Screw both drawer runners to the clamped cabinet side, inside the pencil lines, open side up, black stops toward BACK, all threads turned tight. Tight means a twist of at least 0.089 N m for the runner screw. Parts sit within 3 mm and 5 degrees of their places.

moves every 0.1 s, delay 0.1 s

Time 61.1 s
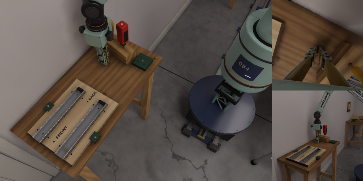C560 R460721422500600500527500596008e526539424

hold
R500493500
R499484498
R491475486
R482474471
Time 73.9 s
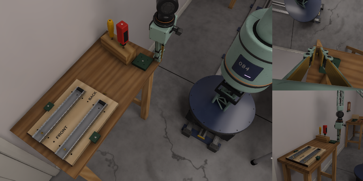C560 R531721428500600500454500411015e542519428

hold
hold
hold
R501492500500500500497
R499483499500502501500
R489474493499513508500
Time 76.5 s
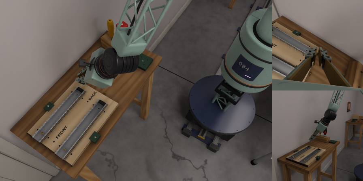C560 R440697376443576531528482594008e544530376

R474520486488521511500
R485519493493512506500
R494515497
R499509499
hold
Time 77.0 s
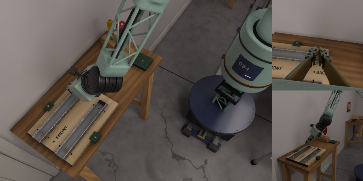C560 R431706371445575536554499584008e536543369

hold
R502506499504499507500
R504510498508499513500
R505514494511499517500
R504511495511500517500
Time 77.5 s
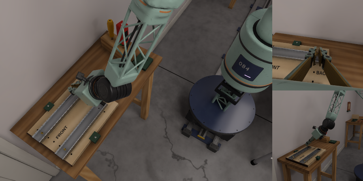C560 R432709370436566539552500585008e535547365

R504511495510500514500
R503507497508500511500
R502503499
R501502500502500503500
hold
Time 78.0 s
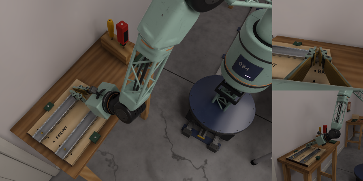C560 R434712369425548546552500585008e533561352

R500501500
hold
R500501499
R500503499
R500503499
R499502500
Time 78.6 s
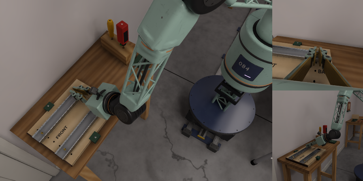C560 R434713369425547546552500585008e533563352

R499501501
R499501501
R499501501
R499501500
R500502501
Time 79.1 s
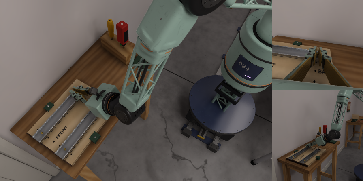C560 R433714369425547546552500585008e532563352

R500503500
hold
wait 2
R500500500
R501501499
R502501499
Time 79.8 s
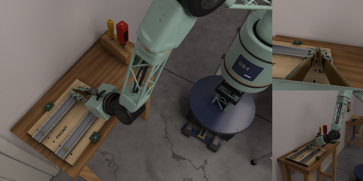C560 R433715369425547546552500585008e532564352

R503500499
R504500498
R504500498
hold
hold
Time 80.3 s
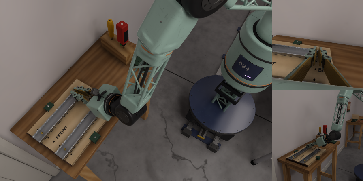C560 R434715369425547546552500585007e532564351

hold
R500500500500500500500
hold
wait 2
R500500500500500500506
hold
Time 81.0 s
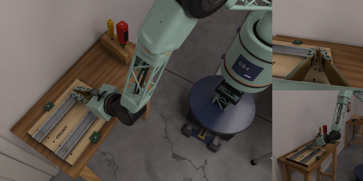C560 R434715369425547546552500585007e532564351

hold
hold
hold
hold
R504492497
R507484495500499498516
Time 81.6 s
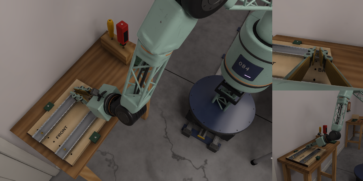C560 R434715369425547546552500585014e532564351

R511480496500491492500
R512484499499482486500
R515487503499475481500
R518490504499472478500
R520493506499471477500
